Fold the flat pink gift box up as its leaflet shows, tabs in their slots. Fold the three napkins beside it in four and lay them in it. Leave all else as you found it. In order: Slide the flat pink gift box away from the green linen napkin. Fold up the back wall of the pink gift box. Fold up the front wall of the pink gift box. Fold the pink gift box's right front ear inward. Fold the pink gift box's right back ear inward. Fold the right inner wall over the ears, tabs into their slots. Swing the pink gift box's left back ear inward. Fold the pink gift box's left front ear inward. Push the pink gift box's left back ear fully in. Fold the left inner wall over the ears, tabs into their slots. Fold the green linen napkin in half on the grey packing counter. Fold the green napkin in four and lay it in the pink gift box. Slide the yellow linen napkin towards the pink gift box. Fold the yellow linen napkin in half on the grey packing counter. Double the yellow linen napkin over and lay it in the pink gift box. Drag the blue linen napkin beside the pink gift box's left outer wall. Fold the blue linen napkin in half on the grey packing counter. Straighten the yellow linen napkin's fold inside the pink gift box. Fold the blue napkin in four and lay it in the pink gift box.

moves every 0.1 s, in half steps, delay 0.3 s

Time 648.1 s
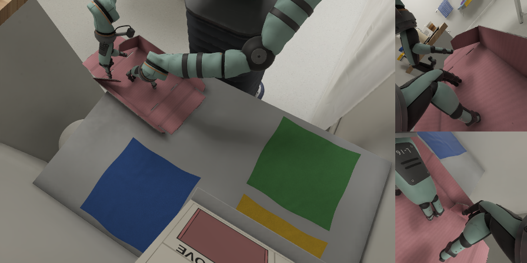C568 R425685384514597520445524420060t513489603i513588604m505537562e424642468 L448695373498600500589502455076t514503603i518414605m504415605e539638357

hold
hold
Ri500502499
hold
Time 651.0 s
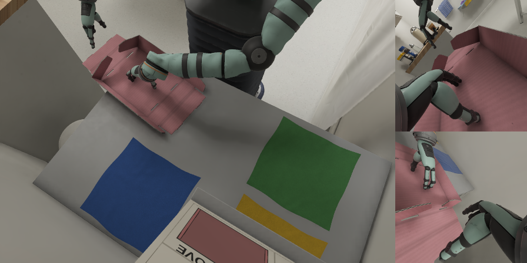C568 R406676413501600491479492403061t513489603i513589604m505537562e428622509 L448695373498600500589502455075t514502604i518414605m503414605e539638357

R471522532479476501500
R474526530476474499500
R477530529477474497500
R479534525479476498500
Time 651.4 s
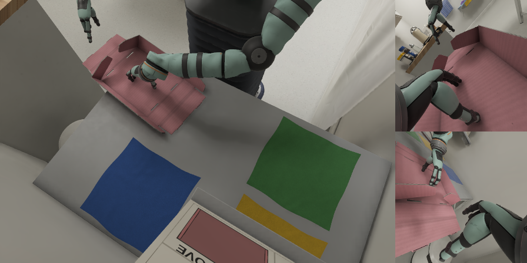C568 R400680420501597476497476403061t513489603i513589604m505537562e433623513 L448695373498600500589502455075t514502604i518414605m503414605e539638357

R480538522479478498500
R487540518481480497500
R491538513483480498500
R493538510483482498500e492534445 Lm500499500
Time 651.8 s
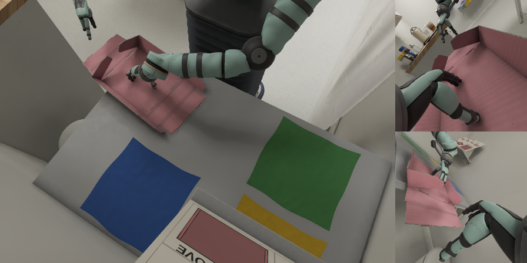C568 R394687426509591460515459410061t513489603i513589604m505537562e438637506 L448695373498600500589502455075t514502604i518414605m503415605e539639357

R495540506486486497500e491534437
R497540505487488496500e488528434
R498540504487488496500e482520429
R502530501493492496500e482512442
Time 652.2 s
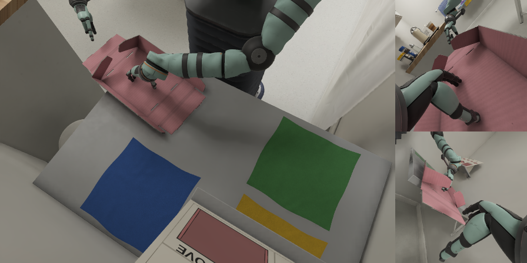C568 R392696429517584448526446420061t513489603i513589604m505537562e436644494 L448695373498600500589502455075t514502604i518414605m503414605e539638357

R503512499498496499500 Lm500500501
hold
hold
hold
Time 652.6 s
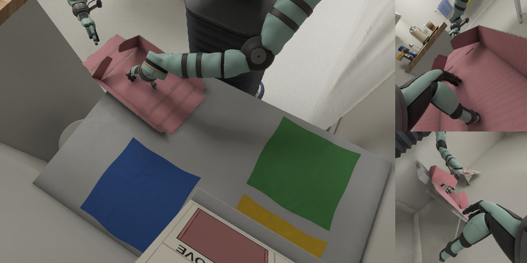C568 R392704429523578442530438427061t513489603i513589604m505537562e433647482 L448696373499600500589501455075t515503604i518414605m504414605e539638357

hold
Lm500500502
hold
hold
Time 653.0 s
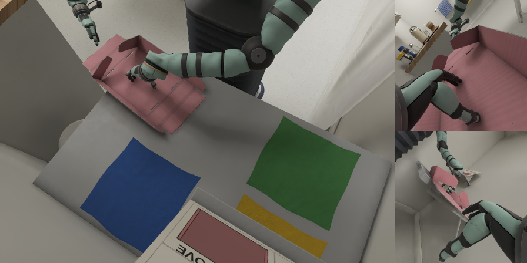C568 R392704429523579443530438427061t513489603i513589604m505537562e433647483 L448696373499600500589501455075t514502604i518414605m503414605e539638357

Rm500500501
Ri502500500m499501510
Ri503500501m499508527
Ri504501501m498532539
Rm499550531
Rm499538516
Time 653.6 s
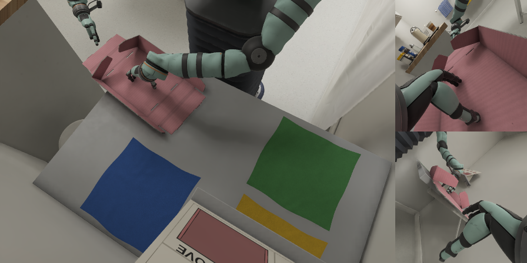C568 R392704429523579443530438427061t513489603i514589604m505536568e433647483 L448695373498600500589502455075t514502604i518414605m503415605e539638357

Ri501500500m500523502
Rm500511499
hold
Rm500504500
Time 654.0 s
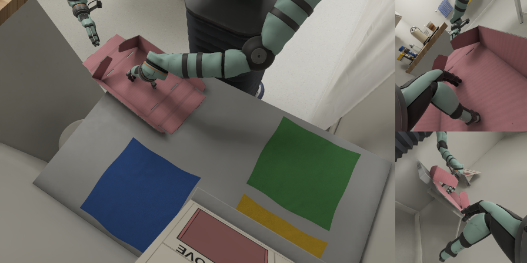C568 R392704429523579443530438427081t513489603i517588605m503581606e433647483 L448695373498600500589502455075t514502604i518414605m503415605e539638357

hold
hold
hold
Lm500500501
Lt499499500
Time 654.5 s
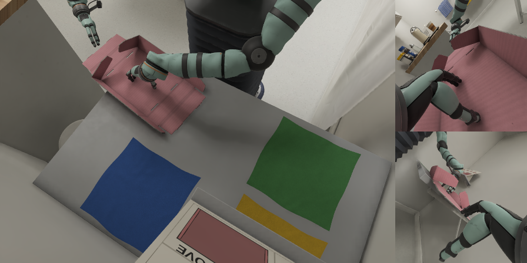C568 R392704429523579443530438427081t513489603i517587605m503590605e433647483 L448695373498600500589502455075t514502604i518414605m503414605e539638357

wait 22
Lm500500501
Lm500501500
hold
R500506500
R501522498 Lm500500501
R508526493e497510465
R518514486e520520487
R519490485500498500500e525518508
R510464489500492500500
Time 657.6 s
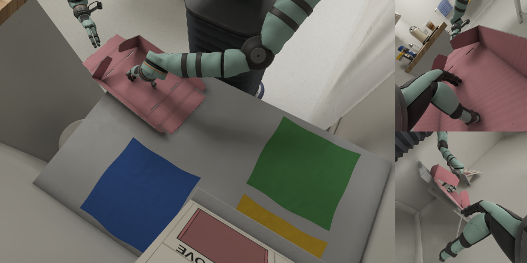C568 R393707429523579443530438427081t513489603i517587605m503590605e432648478 L448696373499600500589501455076t514503604i518414605m503414604e539638357

R504446491502486501500
R506442487502482501500 Lm500501502
R510438480504478502500i501503499
R515436474509474504500i501504499
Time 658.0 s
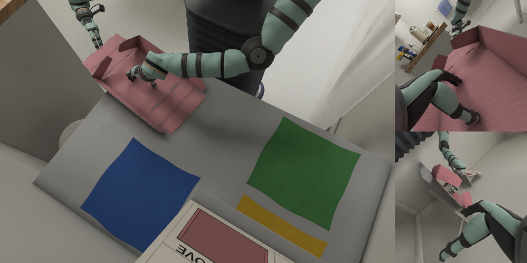C568 R395704426525579444533439428081t513489603i517587605m503590605e435650481 L448696373499600500589501455075t514502604i518414605m503414605e539638357

R523436467510472507500t500502501i500501500m501500500
R532442458512472508500t500507502i500497501m501498500
R534452459512476508500t500514503i500490502m501496500
R527468467507482508500t500524503i500484503m500492500
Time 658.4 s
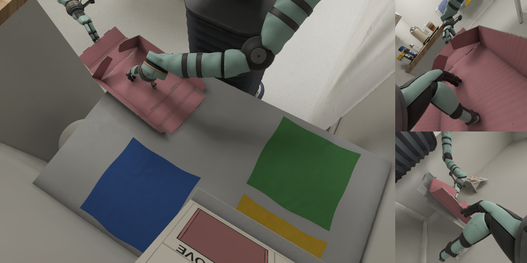C568 R398690422532583454547444432081t513489603i518588605m503588605e433646485 L448695373498600500589502455075t514503604i518414605m503415605e539638357

R525480472506486505500t500519502i500487501m500492500 Lm501500501
R524484474506488505500t500492498i500506498m500501500
R524488474506490505500t500486498i500511498m500501500
R523492476505492504500i500509498 Lt499499500
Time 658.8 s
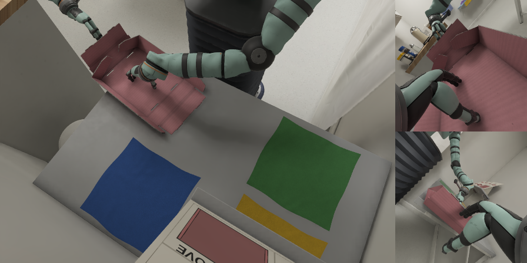C568 R404681414533587465561451437059t513507607i518575607m503582605e430644484 L448695373498600500589502455075t514503604i518414605m503415605e539638357

R523494476505492504500
R523494476505494507500t500506501i500495501m501497501
R520494483505496504500t500519501i500488501m501494500
R511496492t501529499i500481501m500491500
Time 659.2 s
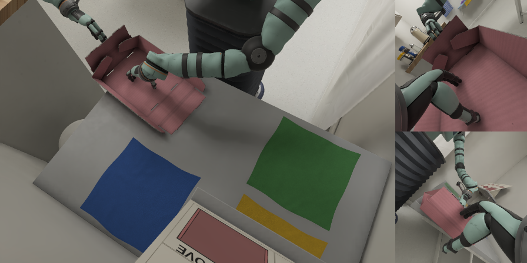C568 R409679409533590471567456441073t513497605i518582606m503582605e429644482 L448695373498600500589502455075t514502604i518414605m504415605e539638357

Rm500492499
Rt500485498i500510499m500505500 Lt498499500
Rm500510500
Rm500511500
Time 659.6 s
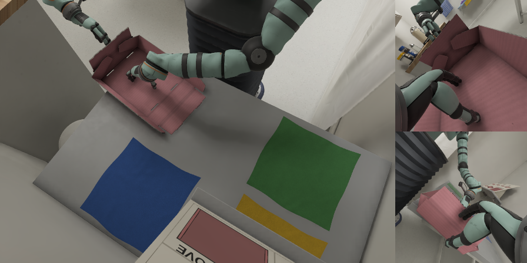C568 R412678406531591474570459441040t513518606i518568607m503574605e429644482 L448695373498600500589502455075t514502604i518414605m504414605e539638357

Rm500508499
Lm500501501
Rm500504500
hold
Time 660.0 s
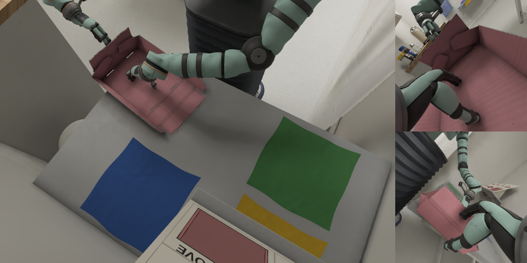C568 R412678406532591474570459441068t513500605i518580606m503581605e429644482 L448695373498600500589502455075t514503604i518414605m504415605e539638357

R501498498m500502500
Rm500501500
Rm499500500 Lm500500502
Rm500499500
hold
Rm500499500
Rm500499500
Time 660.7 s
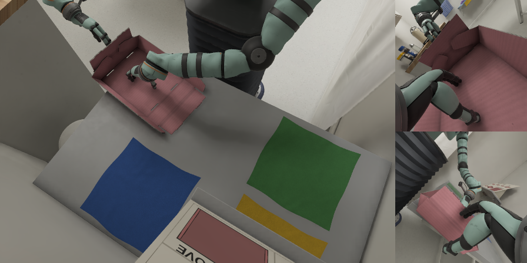C568 R412678406532591474570459441071t513498604i518581606m503583605e429644482 L448695373498600500589502455075t514503604i518414605m503415605e539639357

Rm500499500
Rm500499500 Lm500500501
hold
hold
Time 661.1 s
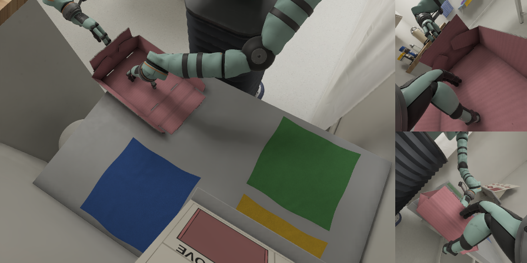C568 R412678406532591474570459441070t513498604i518581606m503581605e429644481 L448695373498600500589502455075t514502604i518414605m503415606e539639357

hold
hold
Lt498499500
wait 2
Lm500500501
Rm500499500
Lm500500501
Lm500500501
Lm500500501
Rm500501500 Lm500499500
Lm500499500
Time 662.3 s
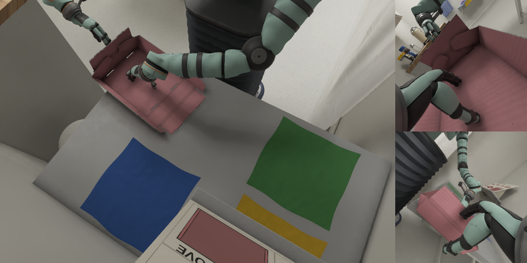C568 R412678406532591474570459441069t513498604i518581606m504580605e429644481 L448695373498600500589502455075t514503604i518414605m503415605e539639357

Lm501500500
Lm500500501
Lm500500501
Rm500501500
hold
Rm500502500
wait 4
Lm500500502
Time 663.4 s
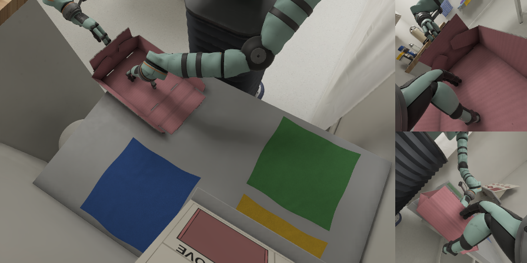C568 R412678406532591474570459441070t513498604i518581606m504580605e429644481 L448696373499600500589501455075t514502604i518414605m503414605e539638357

hold
hold
hold
Rm499502500
Lm501500501
hold
Rm500501500
hold
hold
hold
hold
Lm500500501
hold
hold
hold
hold
hold
Rm501500500
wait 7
Rm500501499
hold
Lt497499500
hold
hold
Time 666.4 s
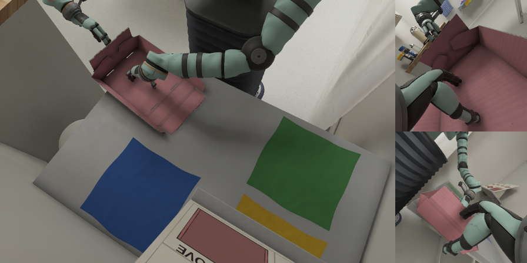C568 R412678406532591474570459441070t513498604i518581606m504581606e429644481 L448695373498600500589502455075t514502604i518414605m503415605e539638357

Rm499501500
hold
Rm499501501
hold
hold
Rm500501500
hold
hold
hold
hold
Rm501501500
hold
hold
hold
hold
Rm500500499
Lm501500501
hold
Rm500501500
hold
hold
hold
hold
hold
Rm500502500
hold
hold
hold
hold
Lm500500501
Rm500501501
hold
hold
hold
hold
Rm499500499
hold
hold
Rm500501500
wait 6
Rm501501500
hold
hold
hold
hold
R507500495
R513502491 Lm501499501
R517504488501498503500
R518504486
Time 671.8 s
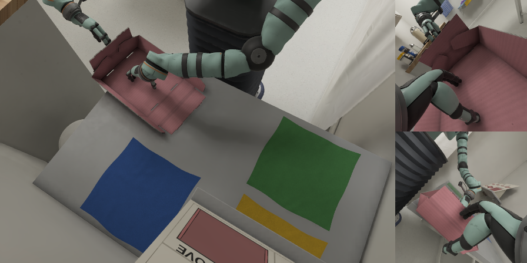C568 R412678406532591474570459441070t513498604i518581606m504581605e429644481 L448695373498600500589502455075t514502604i518414605m503415605e539638357

R518506486502500501500m499500500
R515510487
R512510488503500504500i500501499m500499500
R512512490504500506500
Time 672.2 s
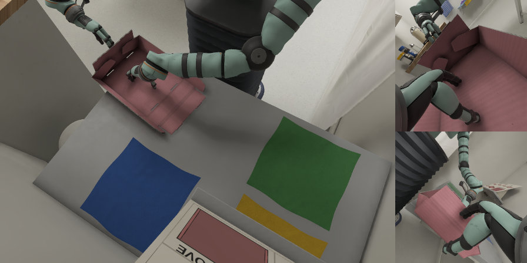C568 R416679403531592474571460442070t513498604i518580606m504581605e431646480 L448695373498600500589501455075t514502604i518414605m504415605e539638357

R510512494
R507512495503500504500
R507514495505500504500
R504514495505500504500
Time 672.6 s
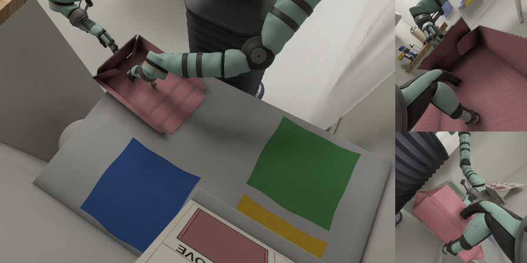C568 R418682401529593476571462441070t513498604i518581605m504581605e432647479 L448695373498600500589501455075t514502604i518414605m504415605e539638357

R504510497505500504500i500497501
R503506499503500504500i500496501 Lm501500501
Ri500495501
Ri501495501
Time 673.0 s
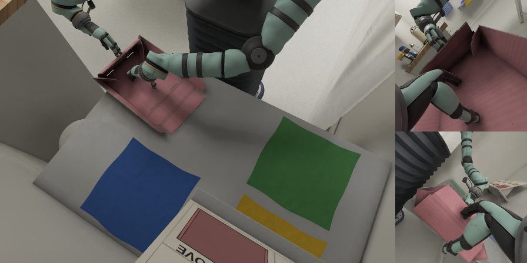C568 R419683401528593477572464440071t513498604i518584604m504581605e432648479 L448695373498600500589501455075t514502604i518414605m503414605e539638357

Ri501496501
Rm499499501
Ri500499501
hold
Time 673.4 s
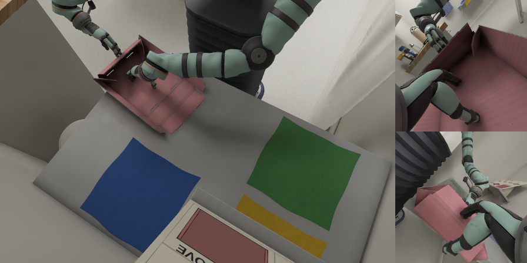C568 R419684401527593477572464440070t513498604i518580605m504581605e432648479 L448695373498600500589501455075t514502604i518414605m503414605e539638357

hold
Ri499500500
Ri500501500m500498501
hold
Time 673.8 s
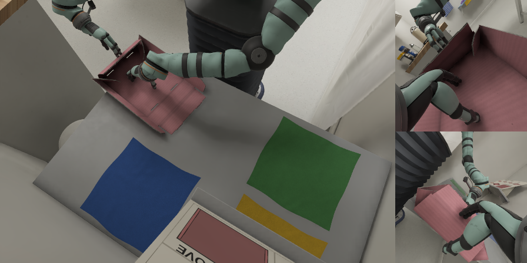C568 R419684401527593477572464440069t513498604i518579606m503582605e432648479 L448695373498600500589501455075t514502604i518414605m503414605e539638357

Ri500501499m500497501
Ri499502499
hold
Ri500501500
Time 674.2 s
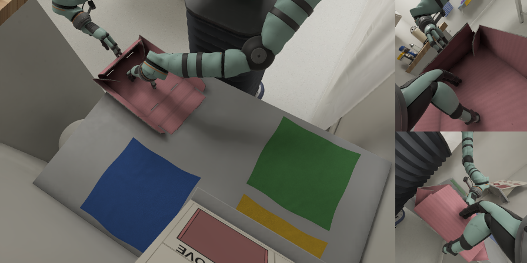C568 R419684401527593477572464440069t513498604i518579606m503582605e432648479 L448695373498600500589501455075t514502604i518414605m503414605e539638357

hold
hold
hold
hold
